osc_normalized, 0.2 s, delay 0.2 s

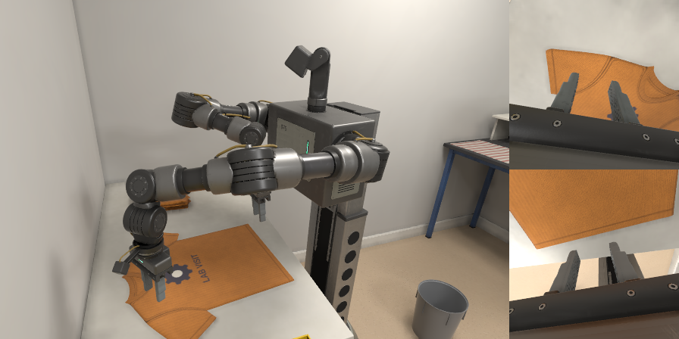R 258 3 150, -8 7 -99, -11 -99 -6, 44. L 659 180 131, 0 0 -100, 37 -93 0, 44. Base. Camera 745 838 730, -45 -81 -39, -88 48 2

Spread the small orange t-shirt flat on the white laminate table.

[-0.002, -0.003, 0.000, 0.000, 0.000, 0.000, 0.21, -0.001, -0.003, 0.003, 0.000, 0.000, 0.000, 0.20, 0.000, 0.000, -0.169]
